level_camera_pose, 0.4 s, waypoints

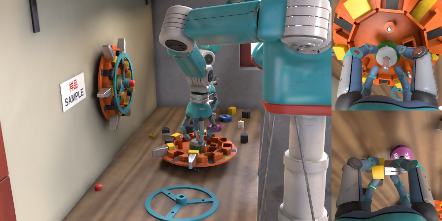R 139 517 1676, 1 100 -4, 12 -4 -99, 35, tips 0 -29 123, 21 0 123, 0 20 123, -28 0 123. L 85 503 1338, -4 100 5, 99 4 12, 50, tips 0 31 123, 31 0 124, 0 -32 123, -31 0 123. Base. Camera 592, -1 29 96, 100 5 0
R535629669501600496512496401035t500500500i500500500m500500500r500500500 L521626585496600505599504512050t500500500i500500500m500500500r500500500 B500500500

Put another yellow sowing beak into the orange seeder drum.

R539625643502600492543492410021t500511496i485500493m500485493r516500495 L518617572496600505599504512050t500501500i501500500m500501500
